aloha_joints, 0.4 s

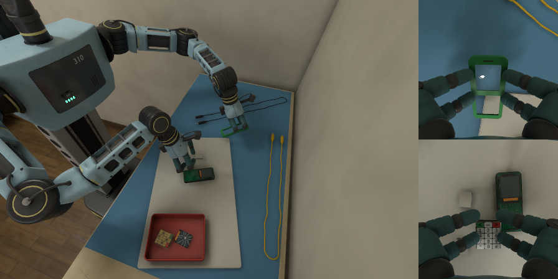R joints 63 18 -69 98 -130 86 -51, 508 23 47, 34 20 -92, 52 -85 0, 17, tips 19 -17 109, 19 17 109, -19 20 111, -19 -20 111. L joints 78 47 -81 88 -113 74 -10, 608 246 50, 37 1 -93, 56 -80 22, 34, tips 19 25 111, 19 -25 112, -19 -26 111, -19 25 110. Torso joints 632. Base. Camera 715 -296 614, -26 59 -77, 90 43 3
[1.356, 0.826, -1.405, 1.539, -1.976, 1.289, -0.183, 0.31, 0.019, 0.025, 0.111, 0.019, -0.025, 0.112, -0.019, -0.026, 0.111, -0.019, 0.025, 0.110, 1.099, 0.321, -1.202, 1.715, -2.262, 1.506, -0.891, 0.16, 0.019, -0.017, 0.109, 0.019, 0.017, 0.109, -0.019, 0.020, 0.111, -0.019, -0.020, 0.111, 0.632, 0.000, 0.000, 0.000]

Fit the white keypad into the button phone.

[1.355, 0.827, -1.406, 1.540, -1.976, 1.288, -0.183, 0.17, 0.019, 0.008, 0.101, 0.019, 0.001, 0.092, -0.019, 0.001, 0.091, -0.019, -0.002, 0.086, 1.092, 0.339, -1.173, 1.568, -2.224, 1.404, -1.094, 0.16, 0.019, -0.017, 0.109, 0.019, 0.017, 0.109, -0.019, 0.006, 0.101, -0.019, -0.007, 0.101, 0.632, 0.000, 0.000, 0.000]
